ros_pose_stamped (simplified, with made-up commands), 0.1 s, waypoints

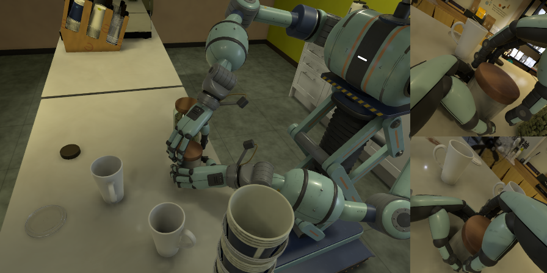R 663 21 84, 6 3 -100, 91 40 7, 82, tips 14 -1 124, 22 94 125, 4 97 125, -13 93 121. L 669 18 40, 18 -90 -41, -98 -19 -1, 76, tips 15 -1 124, 21 -92 125, 5 -92 126, -12 -92 122. Camera 857 523 585, -32 -70 -63, -93 37 7
right_pose: {position: {x: 0.6627, y: 0.0207, z: 0.0839}, orientation: {x: 0.545, y: 0.838, z: 0.029, w: 0.015}}
right_gripper: {position: 0.0817}
right_thumb: {thumb_x: 0.0135, thumb_y: -0.0014, thumb_z: 0.1239}
right_index: {index_x: 0.0217, index_y: 0.0941, index_z: 0.1252}
right_middle: {middle_x: 0.0036, middle_y: 0.0966, middle_z: 0.1247}
right_ring: {ring_x: -0.0130, ring_y: 0.0934, ring_z: 0.1213}
left_pose: {position: {x: 0.6690, y: 0.0177, z: 0.0396}, orientation: {x: 0.645, y: -0.537, z: 0.421, w: 0.343}}
left_gripper: {position: 0.0761}
left_thumb: {thumb_x: 0.0153, thumb_y: -0.0007, thumb_z: 0.1240}
left_index: {index_x: 0.0214, index_y: -0.0915, index_z: 0.1255}
left_middle: {middle_x: 0.0046, middle_y: -0.0921, middle_z: 0.1256}
left_ring: {ring_x: -0.0119, ring_y: -0.0919, ring_z: 0.1219}

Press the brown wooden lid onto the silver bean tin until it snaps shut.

right_pose: {position: {x: 0.6623, y: 0.0204, z: 0.0982}, orientation: {x: 0.543, y: 0.839, z: 0.032, w: 0.021}}
right_gripper: {position: 0.0887}
right_thumb: {thumb_x: 0.0151, thumb_y: -0.0054, thumb_z: 0.1239}
right_index: {index_x: 0.0213, index_y: 0.0987, index_z: 0.1252}
right_middle: {middle_x: 0.0036, middle_y: 0.1009, middle_z: 0.1247}
right_ring: {ring_x: -0.0130, ring_y: 0.0994, ring_z: 0.1213}
left_pose: {position: {x: 0.6662, y: 0.0286, z: 0.0455}, orientation: {x: 0.646, y: -0.540, z: 0.417, w: 0.343}}
left_gripper: {position: 0.0847}
left_thumb: {thumb_x: 0.0153, thumb_y: 0.0041, thumb_z: 0.1240}
left_index: {index_x: 0.0214, index_y: -0.0977, index_z: 0.1255}
left_middle: {middle_x: 0.0036, middle_y: -0.0981, middle_z: 0.1256}
left_ring: {ring_x: -0.0125, ring_y: -0.0988, ring_z: 0.1219}
